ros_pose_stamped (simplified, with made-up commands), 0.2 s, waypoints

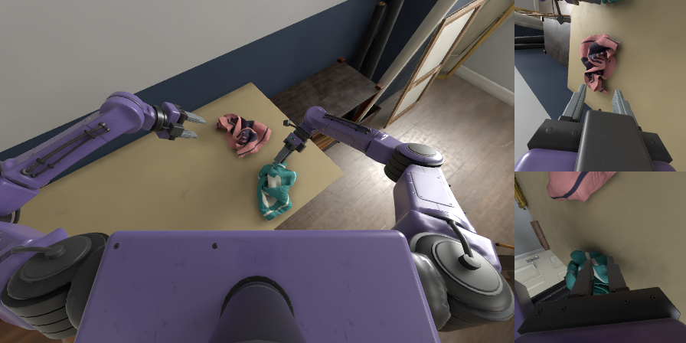R 457 -96 830, -50 59 -63, 41 -48 -77, 26. L 486 206 1008, 40 -51 -76, -49 59 -64, 50. Base. Head 0 66. Camera 110 0 1480, 41 0 -91, 0 -100 0
right_pose: {position: {x: 0.4567, y: -0.0964, z: 0.8297}, orientation: {x: -0.849, y: -0.311, z: 0.146, w: 0.402}}
right_gripper: {position: 0.0262}
left_pose: {position: {x: 0.4858, y: 0.2064, z: 1.0076}, orientation: {x: -0.315, y: 0.885, z: -0.325, w: 0.110}}
left_gripper: {position: 0.0500}
base: {forward: 0.0000, left: 0.0000, turn_left: 0.000}
head: {pan: -0.002, tilt: 1.149}

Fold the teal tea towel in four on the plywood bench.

right_pose: {position: {x: 0.4558, y: -0.0964, z: 0.8303}, orientation: {x: -0.853, y: -0.312, z: 0.143, w: 0.392}}
left_pose: {position: {x: 0.4858, y: 0.2062, z: 1.0075}, orientation: {x: -0.315, y: 0.885, z: -0.325, w: 0.110}}
base: {forward: -0.0002, left: 0.0000, turn_left: 0.001}
